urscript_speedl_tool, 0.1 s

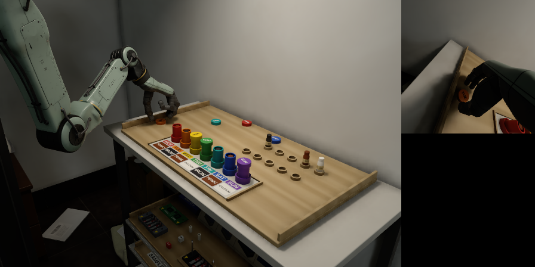R -150 481 1186, 0 100 0, 88 0 47, 50, tips 20 21 149, 31 90 150, 9 91 150, -13 48 80. Base. Camera 528, 0 43 91, 100 0 0

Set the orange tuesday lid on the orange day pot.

speedl(in_tool([0.001, 0.001, 0.041, 0.00, 0.00, 0.00]), a=5)
rq_move(164)
set_thumb([0.000, 0.015, 0.000])
set_index([0.000, -0.015, 0.000])
set_middle([0.000, -0.017, 0.000])
set_ring([0.000, 0.000, 0.000])
set_base([0.000, 0.000, 0.00])
